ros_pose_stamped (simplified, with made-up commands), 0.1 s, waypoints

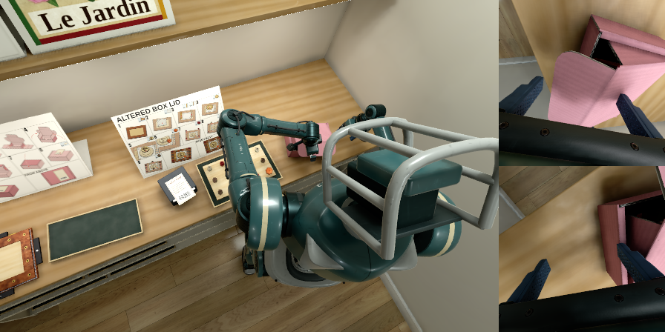R 522 -231 71, -2 21 -98, -14 97 21, 100. L 434 -49 113, 23 -30 -92, 96 20 17, 110. Base. Camera -94 296 1063, 40 -7 -91, 3 -100 9
right_pose: {position: {x: 0.5219, y: -0.2314, z: 0.0708}, orientation: {x: 0.073, y: -0.992, z: -0.107, w: 0.003}}
right_gripper: {position: 0.1003}
left_pose: {position: {x: 0.4336, y: -0.0486, z: 0.1135}, orientation: {x: 0.631, y: 0.751, z: -0.044, w: 0.189}}
left_gripper: {position: 0.1100}
base: {forward: 0.0000, left: 0.0000, turn_left: 0.000}

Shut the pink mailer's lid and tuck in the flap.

right_pose: {position: {x: 0.5214, y: -0.2334, z: 0.0629}, orientation: {x: 0.070, y: -0.993, z: -0.091, w: 0.006}}
right_gripper: {position: 0.0997}
left_pose: {position: {x: 0.4524, y: -0.0469, z: 0.1115}, orientation: {x: 0.630, y: 0.753, z: -0.047, w: 0.186}}
base: {forward: -0.0001, left: 0.0002, turn_left: 0.000}
